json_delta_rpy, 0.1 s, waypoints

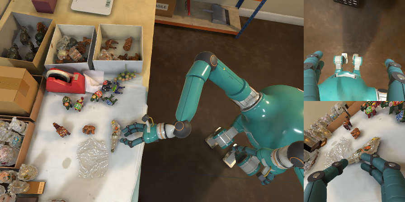R 718 -447 47, 69 -54 -48, -72 -49 -49, 26, tips 0 -22 146, 12 22 147, -12 21 147. L 436 -56 131, 0 0 -100, 0 -100 0, 126, tips 0 75 145, 12 -74 147, -12 -74 147. Camera 830 -296 825, -35 -24 -91, -75 65 12

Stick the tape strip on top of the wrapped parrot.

{"right": {"position": {"x": 15.1, "y": -4.5, "z": 11.6}, "rotation": {"roll": -7.2, "pitch": 9.5, "yaw": 5.9}, "thumb": {"thumb_x": 0.0, "thumb_y": -0.1, "thumb_z": 0.0}, "index": {"index_x": 0.0, "index_y": -0.1, "index_z": 0.5}, "middle": {"middle_x": 0.0, "middle_y": 0.7, "middle_z": 0.1}}, "left": {"position": {"x": 0.2, "y": 0.3, "z": -0.5}, "rotation": {"roll": 0.1, "pitch": 0.1, "yaw": 0.0}}}
